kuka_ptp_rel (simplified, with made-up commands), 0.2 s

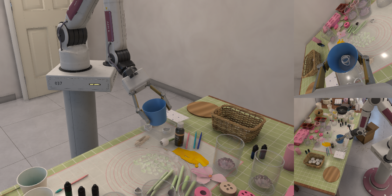R joints -46 39 134 0 -46 -151, 418 418 122, 55 58 -60, 43 -81 -39, 86. Camera 1247 384 557, -91 -1 -41, -2 100 3

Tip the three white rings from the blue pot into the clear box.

PTP_REL {A1 -4.08, A2 1.16, A3 -0.73, A4 3.04, A5 -2.00, A6 10.85}
GRIP(80.5)
